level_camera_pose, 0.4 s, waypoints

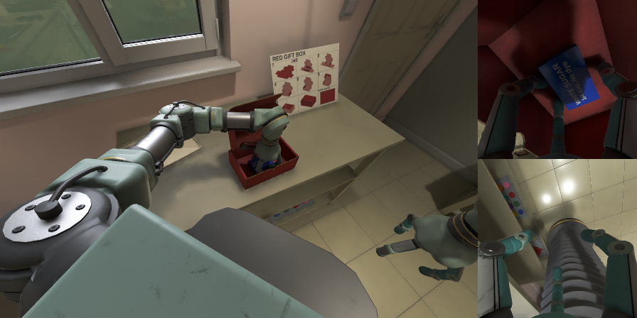R 397 466 82, 0 100 0, -42 0 -91, 85, tips 0 -51 147, 44 25 146, -43 25 146. L 104 573 412, 0 100 0, -44 0 90, 70, tips 0 76 146, 24 -11 145, -24 -11 145. Base. Head 27 52. Camera 594, 0 79 62, 100 0 0
R599616271500600500458500409085t500500500i500500500m500500500 L526643353500600500456500590070t500500500i500500500m500500500 B500500500 E500500

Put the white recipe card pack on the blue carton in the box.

L526626351500600500456500590069i500501500
